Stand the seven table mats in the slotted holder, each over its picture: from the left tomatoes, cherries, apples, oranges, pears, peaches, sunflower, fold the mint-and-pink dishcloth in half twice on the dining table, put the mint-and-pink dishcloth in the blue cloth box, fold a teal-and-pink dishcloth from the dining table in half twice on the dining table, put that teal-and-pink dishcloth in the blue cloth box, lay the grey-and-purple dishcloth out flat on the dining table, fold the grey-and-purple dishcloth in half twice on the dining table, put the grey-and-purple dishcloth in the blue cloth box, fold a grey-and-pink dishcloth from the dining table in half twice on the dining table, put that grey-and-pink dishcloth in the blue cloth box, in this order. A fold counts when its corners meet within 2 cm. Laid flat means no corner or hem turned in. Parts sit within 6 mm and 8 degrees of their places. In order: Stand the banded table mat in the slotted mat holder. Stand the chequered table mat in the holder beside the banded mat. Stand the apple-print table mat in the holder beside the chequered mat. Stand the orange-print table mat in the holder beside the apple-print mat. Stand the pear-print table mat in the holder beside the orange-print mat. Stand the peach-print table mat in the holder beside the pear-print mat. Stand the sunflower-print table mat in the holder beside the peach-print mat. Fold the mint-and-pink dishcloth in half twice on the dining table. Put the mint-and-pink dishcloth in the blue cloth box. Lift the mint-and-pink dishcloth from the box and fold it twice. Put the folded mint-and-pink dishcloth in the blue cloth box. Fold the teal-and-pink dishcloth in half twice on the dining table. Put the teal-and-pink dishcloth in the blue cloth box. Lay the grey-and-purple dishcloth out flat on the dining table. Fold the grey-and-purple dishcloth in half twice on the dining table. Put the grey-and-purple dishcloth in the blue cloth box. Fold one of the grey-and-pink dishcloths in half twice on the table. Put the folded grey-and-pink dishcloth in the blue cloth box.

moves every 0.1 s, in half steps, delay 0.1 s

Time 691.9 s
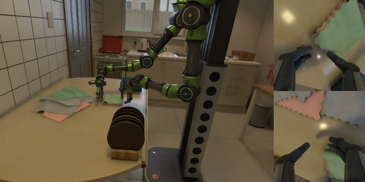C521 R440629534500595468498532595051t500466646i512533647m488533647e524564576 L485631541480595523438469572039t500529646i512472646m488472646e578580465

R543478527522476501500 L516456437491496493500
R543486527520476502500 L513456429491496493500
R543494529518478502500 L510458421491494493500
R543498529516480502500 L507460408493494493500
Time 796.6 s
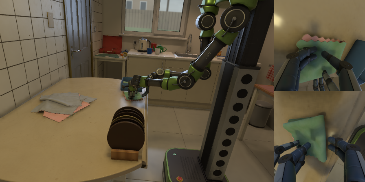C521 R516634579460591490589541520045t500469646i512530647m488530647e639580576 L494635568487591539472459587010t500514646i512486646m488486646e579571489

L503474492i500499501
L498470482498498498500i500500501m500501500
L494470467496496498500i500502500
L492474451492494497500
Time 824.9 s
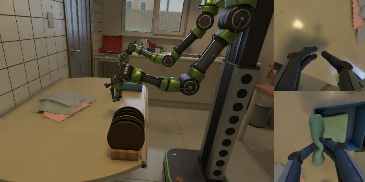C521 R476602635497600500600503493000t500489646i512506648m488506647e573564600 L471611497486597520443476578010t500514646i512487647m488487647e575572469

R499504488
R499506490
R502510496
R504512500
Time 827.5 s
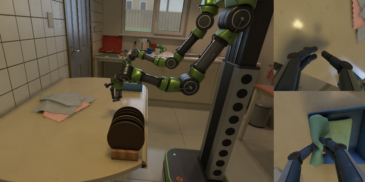C521 R481614640490600500599510493000t500489646i512506648m488506647e581568600 L471611497486597520443476578010t500514646i512487647m488487647e575572469

R528512499501502510500
R530514500501502510500
R531516498501502510500
R531518498501502510500
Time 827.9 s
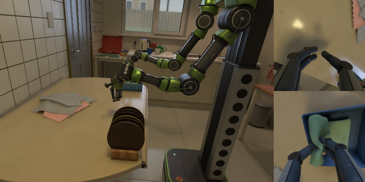C521 R486617640485599501598515492000t500489646i512506648m488506647e588572597 L471611497486597520443476578010t500514646i512487647m488487647e575572469

R531518498501502508500
R528518499501502508500
R528520499501502508500
R528520499501502508500
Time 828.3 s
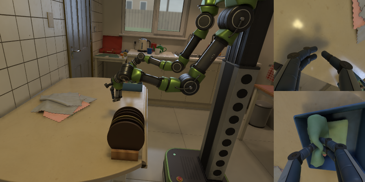C521 R491621640479598502597521490000t500489646i512506648m488506647e594575595 L471611497486597520443476578010t500514646i512487647m488487647e575572469

R526518499
R522518499502500504500
R518518498
R518518498
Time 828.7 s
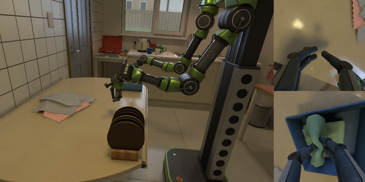C521 R494624640477597502597523490000t500489646i512506648m488506647e599576593 L471611497486597520443476578010t500514646i512487647m488487647e575572469

R516516500
R516514500
R514514498
R514514498
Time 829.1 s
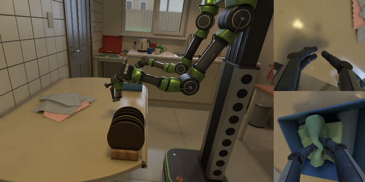C521 R497627640477597502597523490000t500489646i512506648m488506647e601577592 L471611497486597520443476578010t500514646i512487647m488487647e575572469

R512512497
R508508499
R506504499
hold
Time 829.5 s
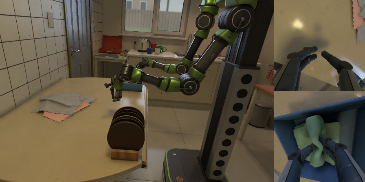C521 R498629640477597502597523490000t500489646i512506648m488506647e602578592 L471611497486597520443476578010t500514646i512487647m488487647e575572469

hold
hold
R500492498
R500484496
R501470494498500496500
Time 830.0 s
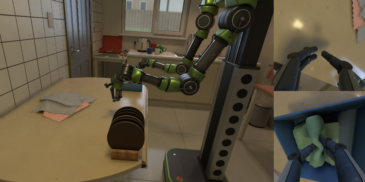C521 R498628640477597502597523490000t500489646i512506648m488506647e602578592 L471611497486597520443476578010t500514646i512487647m488487647e575572469

R501458494499500494500
R501448492499498492500
R501444492499498492500
R499444492499498492500
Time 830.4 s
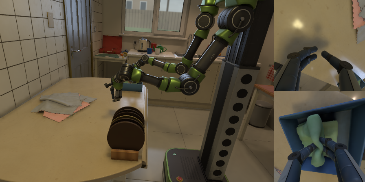C521 R498620639481598501598519491000t500489646i512506648m488506647e600577592 L471611497486597520443476578010t500514646i512487647m488487647e575572469

R497446492499498494500
R495446491501498494500
R495448491500498496500
R493448491500498496500
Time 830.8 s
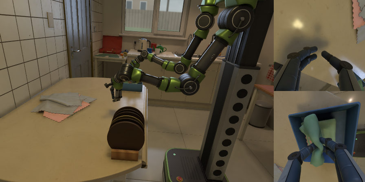C521 R497611637484599501598516492000t500489646i512506648m488506647e597576593 L471611497486597520443476578010t500514646i512487647m488487647e575572469

R491452493499496494500
R478458495499498494500
R468468498499498492500
R458478499499500492500
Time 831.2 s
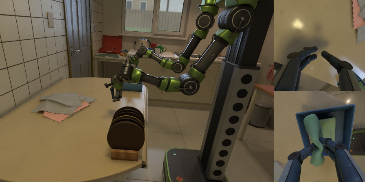C521 R493604637488599501599512493000t500489646i512506648m488506647e592574595 L471611497486597520443476578010t500514646i512487647m488487647e575572469

R454484500499500492500
R454488500499500492500
R455490503
R459492503501500494500
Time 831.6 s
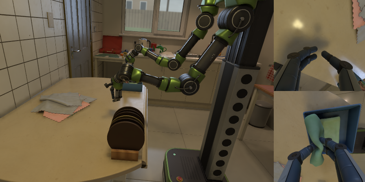C521 R486602637493600500599507493000t500489646i512506648m488506647e583569599 L471611497486597520443476578010t500514646i512487647m488487647e575572469

R462494501500500496500
R464496500500500496500
R466498500500500496500
R474498501
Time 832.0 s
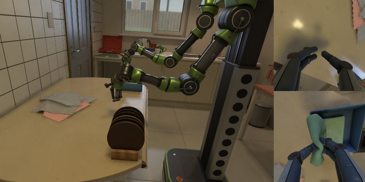C521 R479602637496600500600504493000t500489646i512506648m488506647e576565600 L471611497486597520443476578010t500514646i512487647m488487647e575572469

R482498502500500498500
hold
R496498500
hold
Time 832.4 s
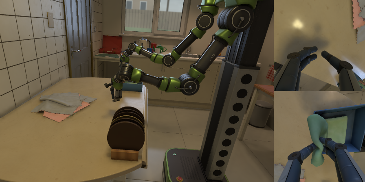C521 R476602638497600500600503493000t500489646i512506648m488506647e573563601 L471611497486597520443476578010t500514646i512487647m488487647e575572469

hold
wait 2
R504502498
R504508498
R506518499
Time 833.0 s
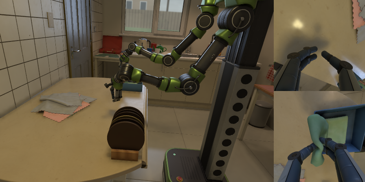C521 R476603638497600500600503493000t500489646i512506648m488506647e573563601 L471611497486597520443476578010t500514646i512487647m488487647e575572469

R508526501
R510532501
R514534504
R518532504502500504500
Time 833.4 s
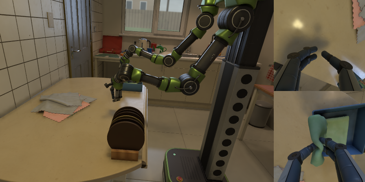C521 R478609638497600500600503493000t500489646i512506648m488506647e575564601 L471611497486597520443476578010t500514646i512487647m488487647e575572469

R523532507501500506500
R530528506501500508500
R534524504501500510500
R538522501501500510500
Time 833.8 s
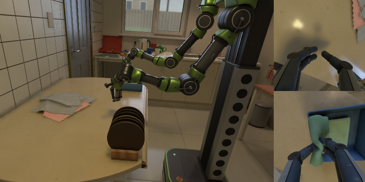C521 R482613639493600500599507493000t500489646i512506648m488506647e581568599 L471611497486597520443476578010t500514646i512487647m488487647e575572469

R540520499501502512500
R542518499501502512500
R540516499501502512500
R532512498
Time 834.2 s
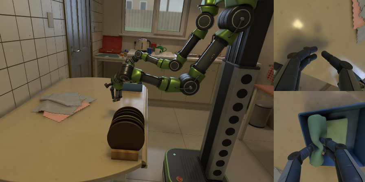C521 R489617639485599501598515492000t500489646i512506648m488506647e590573597 L471611497486597520443476578010t500514646i512487647m488487647e575572469

R524508499501500506500
hold
hold
hold
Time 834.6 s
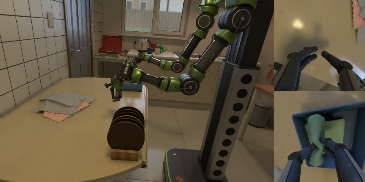C521 R491618639483599501598517492000t500489646i512506648m488506647e593574595 L471611497486597520443476578010t500514646i512487647m488487647e575572469

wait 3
R500494498
R496492498500500498500
R488486499498500496500
R484482498499498494500
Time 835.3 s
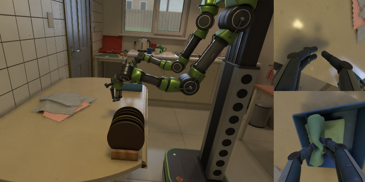C521 R490617639484599501598516492000t500489646i512506648m488506647e592574596 L471611497486597520443476578010t500514646i512487647m488487647e575572469

R480478500499498492500
R478476497499498490500
R480476498499498490500
R482474496499498492500
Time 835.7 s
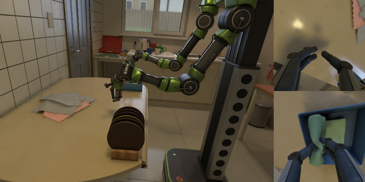C521 R486614639490599500599510493000t500489646i512506648m488506647e586571598 L471611497486597520443476578010t500514646i512487647m488487647e575572469

R486474498501498492500
R490474497501500492500
R492478499501500494500
R496486498
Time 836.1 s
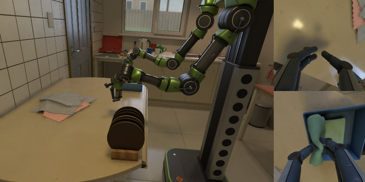C521 R484610639494600500600506493000t500489646i512506648m488506647e582569599 L471611497486597520443476578010t500514646i512487647m488487647e575572469

R498492498
hold
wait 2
R502498500
R502502502
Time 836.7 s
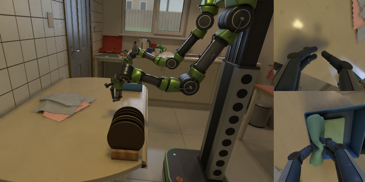C521 R484609639495600500600505493000t500489646i512506648m488506647e581568599 L471611497486597520443476578010t500514646i512487647m488487647e575572469

R501506506
R501512508500500502500
R503514508500500504500
R505518507499500506500
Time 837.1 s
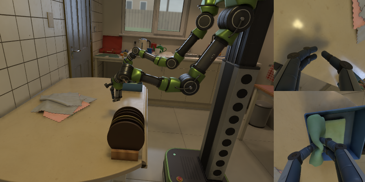C521 R483611640494600500600506493000t500489646i512506648m488506647e581568600 L471611497486597520443476578010t500514646i512487647m488487647e575572469

R507518505501500506500
R506518503501500506500
R506514501
R506510501
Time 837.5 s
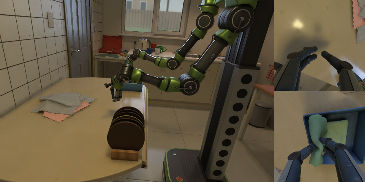C521 R484615641491600500599509493000t500489646i512506648m488506647e583569599 L471611497486597520443476578010t500514646i512487647m488487647e575572469

R504504500500500502500
hold
hold
hold
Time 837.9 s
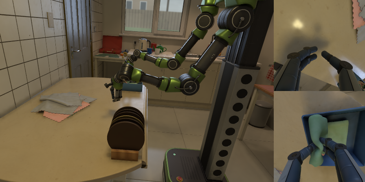C521 R484615641490599500599510493000t500489646i512506648m488506647e584570599 L471611497486597520443476578010t500514646i512487647m488487647e575572469

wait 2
R506500499500500502500
R510502497502500504500
R518508498501500506500
R527512497501500510500
R532518498501500510500
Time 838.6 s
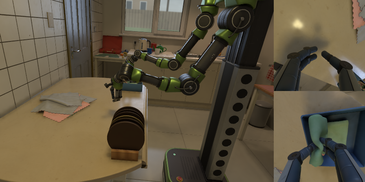C521 R487617641487599501599513493000t500489646i512506648m488506647e587572598 L471611497486597520443476578010t500514646i512487647m488487647e575572469

R534520498501500512500
R532522498501500512500
R532524498501500510500
R531524498501500510500
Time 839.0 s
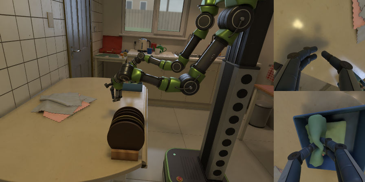C521 R491620640481598501598519493000t500489646i512506648m488506647e595575595 L471611497486597520443476578010t500514646i512487647m488487647e575572469

R529524497501500508500
R527526497
R523524497
R520524498
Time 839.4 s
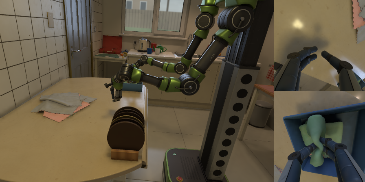C521 R496625640477597501597523493000t500489646i512506648m488506647e600577593 L471611497486597520443476578010t500514646i512487647m488487647e575572469

R520522498
R516518498
R512512497
hold
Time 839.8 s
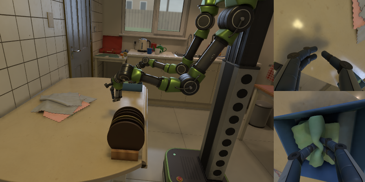C521 R499629640477597501597523493000t500489646i512506648m488506647e602578592 L471611497486597520443476578010t500514646i512487647m488487647e575572469

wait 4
R502498500
hold
hold
R504498498500502502500
R504498498500506502500
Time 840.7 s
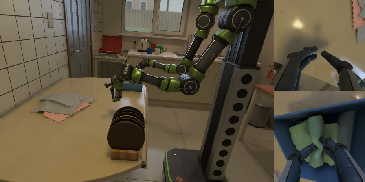C521 R499629640477597501597523493000t500489646i512506648m488506647e603578592 L471611497486597520443476578010t500514646i512487647m488487647e575572469

R506500497500510502500
R506500497500512500500
R509500495500512500500
R508498497500512500500
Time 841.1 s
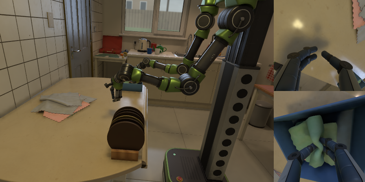C521 R500629640476597503596524486000t500489646i512506648m488506647e604578590 L471611497486597520443476578010t500514646i512487647m488487647e575572469

R506498497500510500500
R504498497502510500500
R504498497502508500500
hold
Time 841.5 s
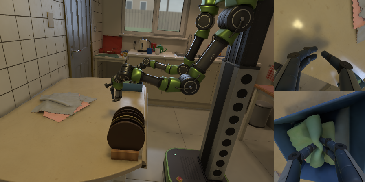C521 R501629639477597504595524481000t500489646i512506648m488506647e605579589 L471611497486597520443476578010t500514646i512487647m488487647e575572469

hold
hold
R504500498500502500500
R504500497500506500500
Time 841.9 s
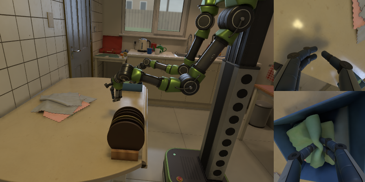C521 R501629639477597505595524480000t500489646i512506648m488506647e606579589 L471611497486597520443476578010t500514646i512487647m488487647e575572469

R505500495500508500500
R505498493500512500500
R505498491500512500500
R503496488500514500500
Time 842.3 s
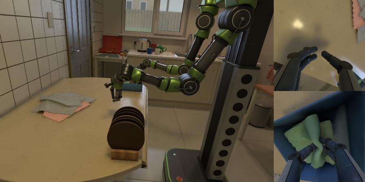C521 R502629638477597506594524474000t500489646i512506648m488506647e607579588 L471611497486597520443476578010t500514646i512487647m488487647e575572469

R503498488500512500500
R505498491500512500500
R505498491500510500500
R505498493500510500500
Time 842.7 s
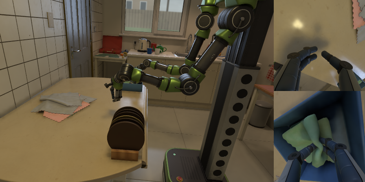C521 R502629637478597508592523468000t500489646i512506648m488506647e608579587 L471611497486597520443476578010t500514646i512487647m488487647e575572469

hold
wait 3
R502498498
R504500497
R507500495500500498500
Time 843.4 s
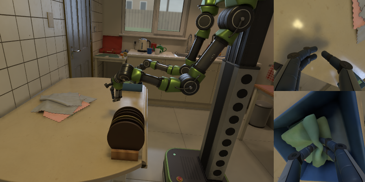C521 R502629636478597508591523465000t500489646i512506648m488506647e608579586 L471611497486597520443476578010t500514646i512487647m488487647e575572469

R509500495498500498500
R509500495498500498500
R511500495498500498500
R509500495498500496500
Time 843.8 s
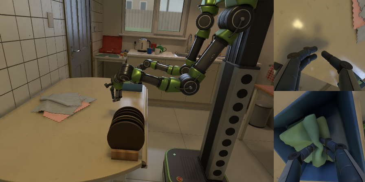C521 R503630635479598508591522465000t500489646i512506648m488506647e609580586 L471611496486597520443476578010t500514646i512487647m488487647e575572469

hold
R504498497
hold
hold
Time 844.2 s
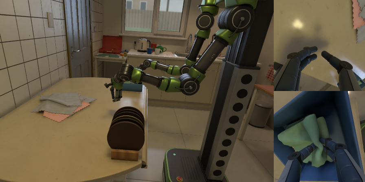C521 R504630635481598507591520465000t500489646i512506648m488506647e609580586 L471611497486597520443476578010t500514646i512487647m488487647e575572469

hold
R498498502m500481490
R496498503500498498500t500515492i500488493m500491494
R494496503498496498500t500497498i500507498m500508499
R494496503498496496500t500483500i500520499m500520500
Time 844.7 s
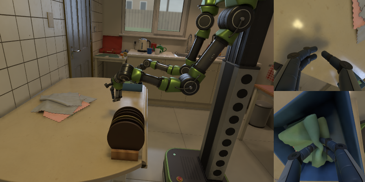C521 R504629635482598507592519466002t500489645i512508647m488508647e607579587 L471611496486597520443476578010t500514646i512487647m488487647e575572469

R494496501t500481501i500522499m500521500
R494496501498496498500t500483501i500518500m500517500
R496496502498496498500t500493500i500508500m500507500
R496496502498496496500t500499500i500502500m500502500
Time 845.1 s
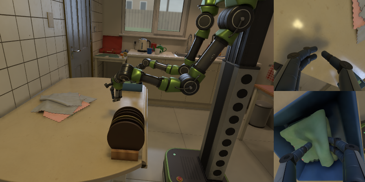C521 R502629636483598505593517468042t500470646i512529647m488528647e605579588 L471611497486597520443476578010t500514646i512487647m488487647e575572469

R496496502
R496494502500496496500i500499500
R498492500
R500486500
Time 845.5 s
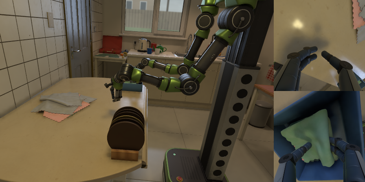C521 R502629636486599505594515470041t500471646i512528647m488529647e603578589 L471611497486597520443476578010t500514646i512487647m488487647e575572469

R502480498498498500500
R502472498498496500500
R502468500
R502466500500496498500
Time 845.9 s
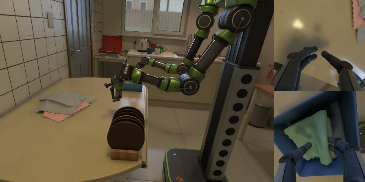C521 R502624636486599504595515471040t500471646i512528647m488529647e603578589 L471611497486597520443476578010t500514646i512487647m488487647e575572469

R502462500500494498500
R504458498500490498500
R504450498500486498500
R504448498500484500500
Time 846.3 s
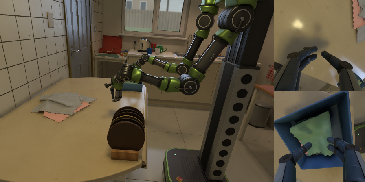C521 R502618636487599503596514476040t500471646i512528647m488529647e602578590 L471611497486597520443476578010t500514646i512487647m488487647e575572469

R504452498500486500500
R504464498500490500500
R502478500
hold
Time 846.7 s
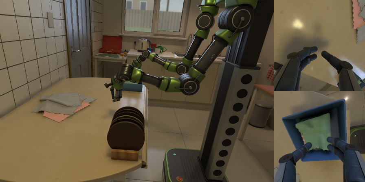C521 R502611636487599503598514482040t500471646i512528647m488529647e601577591 L471611497486597520443476578010t500514646i512487647m488487647e575572469

hold
hold
R496502503500500502500t500505500i500496500m500496500
R489508509499500506500t500512500i500488500m500488500
R478514517501500510500t500512500i500488500m500488500
